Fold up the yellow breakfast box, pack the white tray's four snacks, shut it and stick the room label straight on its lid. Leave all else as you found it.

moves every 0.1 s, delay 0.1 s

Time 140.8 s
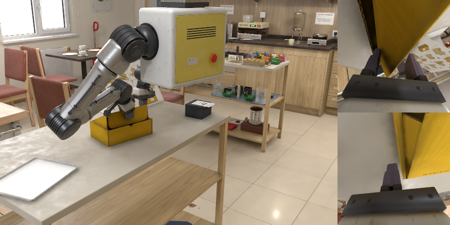C518 R471636688496600497424495435000e530551729 L454632650503581558442454567061e407608557

R537485514505511508500 L510513489495500495529
R547488512505515512500 L511515488491500493500
R555488515506517514500 L510516489489500491500
R560490516505519516500 L506513493488500489500
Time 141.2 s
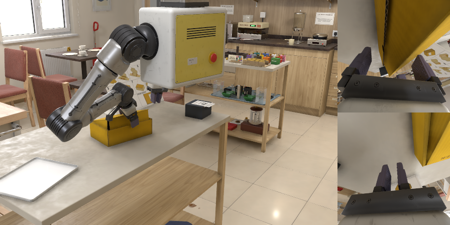C518 R489629694482598505415487449022e553546733 L457637645509585552439463571094e408609554

R560494516505520518500 L504511496487500489500
R561497516504520519500 L502508498487500489500
R561498517503520520500 L501505499489500490500
R560498518502520522500 L500504500492500493500
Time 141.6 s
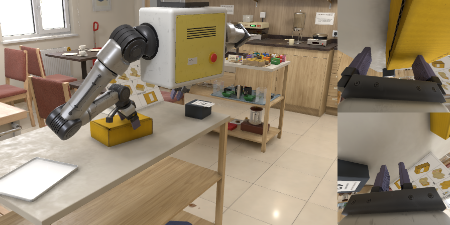C518 R514626701461590520410466473024e594548723 L459640644522590537435486575094e407608557

R559498517502519523500 L500502500
R556498516501517521500 L500495500498500499500
R552498514499515520500 L500487500
R542498512499511517500 L500483501499500500460
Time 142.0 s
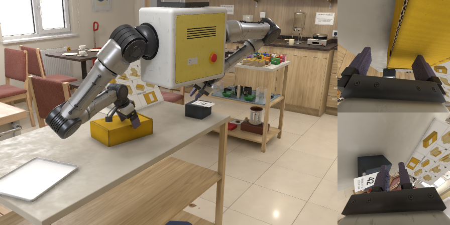C518 R539625708442574534421439496024e625539700 L459640644526591532435493576094e406607558

R528500507499507512500 L499487501499500500460
R516501505499504507500 L498491502499500501460
R512502504500503506500 L498493502499500502500
R513502504500503505500e511509476 L499493502498500502460
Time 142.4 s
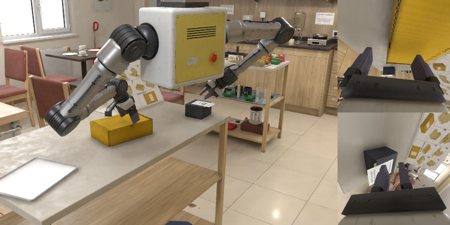C518 R550625711434565539431427504024e636537684 L458634644525592530435493576085e405606561

R513502503499503505500e512508474 L499493502498500501460
R513501504499503505500e511511471 L498492503498500501460
R513501503500503506500e511514468 L498493502498500501460
R512502503500503506500e507510477 L498493502499500501460
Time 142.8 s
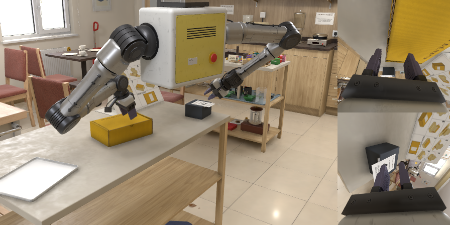C518 R556626713431559542439421508024e643543669 L457631645524593527435494576044e404605565

R514504505499504505500e502500493 L497493504498500502460
R517507505499504506500e496486516 L495493508497500503465
R518509505499503508500e491483529 L493493512497499503500
R517509504498503509500e488484534 L493493513497499503500
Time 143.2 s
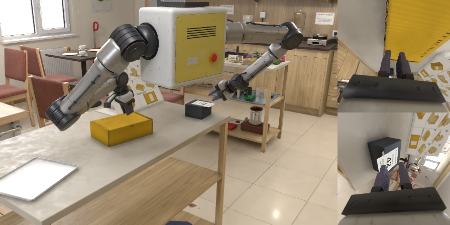C518 R562628714428554545445417511024e643541669 L456628648521595525435494576013e403604569

R517509504498504509500e486488535 L492493513496500503500
R518511505498504509500e482494539 L490493516495500504500
R521515506498505512500e473502549 L485489522493500506500
R520515506497505514500e470509548 L481485529491500508500
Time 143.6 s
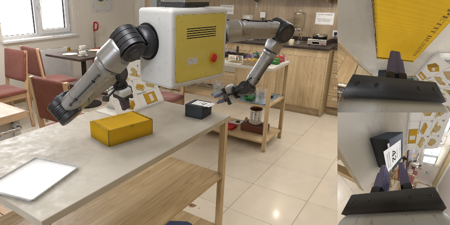C518 R570633716424545547458411517024e636536684 L452625654515597518435496576000e403601577

R511509504498503509500e481509528 L479483534490500508500e495475545
L480484532490499508500e490464544
L481485529492499507500e489460539
L484488523494499506500e493469529
